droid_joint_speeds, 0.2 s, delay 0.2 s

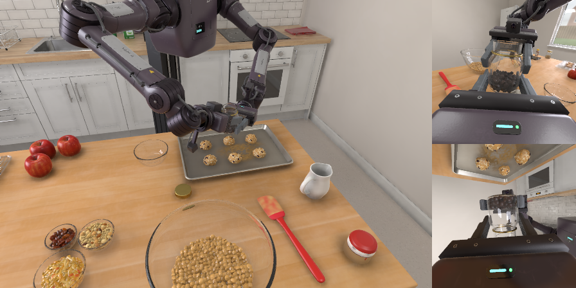R joints -42 97 14 93 -22 67 -137, 446 -325 197, 12 93 -36, -99 13 0, 61. L joints 62 -3 -107 66 20 18 -110, 446 -335 161, 6 -100 0, -100 -6 1, 59. Torso joints 855. Camera 770 -935 597, -42 69 -59, 85 53 0

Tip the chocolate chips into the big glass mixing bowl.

[0.00, 0.00, 0.00, 0.00, 0.00, 0.00, 0.00, 0.53, 0.02, 0.01, -0.01, 0.04, -0.01, -0.04, -0.02, 0.25, 0.000]
